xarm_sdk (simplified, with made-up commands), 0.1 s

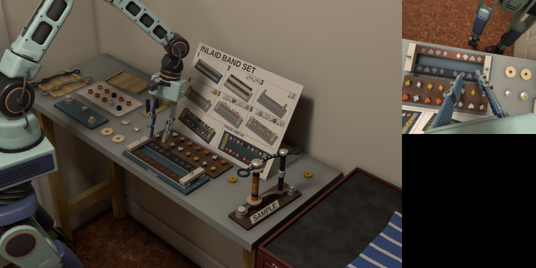R 433 -84 79, -30 -7 -95, -58 81 12, 38. Base. Camera -276 -1412 1093, 45 69 -56, 84 -55 0
arm.set_servo_cartesian([432.5, -83.9, 79.5, 172.5, -16.7, -142.2])
arm.set_gripper_position(231)
base.move(0.0, 0.0, 0.0)

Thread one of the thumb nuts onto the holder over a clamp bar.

arm.set_servo_cartesian([448.2, -131.2, 80.5, 170.4, -10.0, -121.6])
base.move(0.0, -0.1, 0.0)
